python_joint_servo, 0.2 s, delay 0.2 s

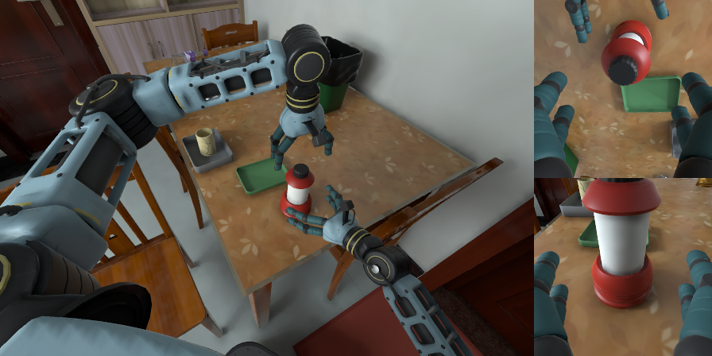R joints 17 21 -46 101 -126 24 -118, 493 84 79, 50 83 -25, 85 -52 0, 112, tips 18 -66 131, 19 66 131, -19 66 131, -19 -66 131. L joints 90 38 -77 97 85 -97 9, 517 139 223, 15 -4 -99, -66 74 -12, 105, tips 19 62 131, 19 -59 132, -19 -59 132, -19 59 132. Torso joints 640. Base. Head 26 48. Camera 124 35 578, 60 29 -74, 44 -90 0
right.servo_j([0.289, 0.362, -0.804, 1.766, -2.204, 0.426, -2.066])
right.gripper.move(0.112)
right.move_thumb(0.018, -0.066, 0.131)
right.move_index(0.019, 0.066, 0.131)
right.move_middle(-0.019, 0.066, 0.131)
right.move_ring(-0.019, -0.066, 0.131)
left.servo_j([1.565, 0.669, -1.338, 1.686, 1.483, -1.689, 0.162])
left.gripper.move(0.105)
left.move_thumb(0.019, 0.062, 0.131)
left.move_index(0.019, -0.059, 0.132)
left.move_middle(-0.019, -0.059, 0.132)
left.move_ring(-0.019, 0.059, 0.132)
torso.move(0.640)
base.move(0.000, 0.000, 0.000)
head.move(0.453, 0.837)

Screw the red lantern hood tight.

right.servo_j([0.204, 0.493, -0.720, 1.979, -2.207, 0.488, -1.999])
left.servo_j([1.591, 0.802, -1.303, 1.932, 1.410, -1.617, 0.266])
left.gripper.move(0.112)
left.move_thumb(0.019, 0.066, 0.131)
left.move_index(0.019, -0.066, 0.131)
left.move_middle(-0.019, -0.066, 0.131)
left.move_ring(-0.019, 0.066, 0.131)
